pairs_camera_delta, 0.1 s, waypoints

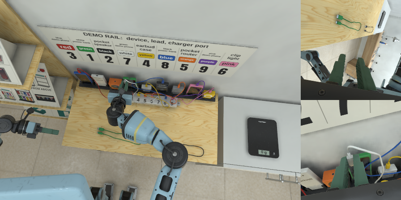R -131 -84 986, 11 -74 67, 99 11 -4, 11. L -462 159 944, 86 26 45, 50 -20 -84, 22. Base. Camera 1123, 0 -30 -95

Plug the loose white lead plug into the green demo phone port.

R: position x=+5 y=-11 z=+6 rotation rx=+0.0 ry=+0.0 rz=-0.1 grip=-11 | L: position x=+0 y=+0 z=+0 rotation rx=+0.2 ry=-0.4 rz=+0.2 | base forward=+0 left=+0 turn_left=+0.0
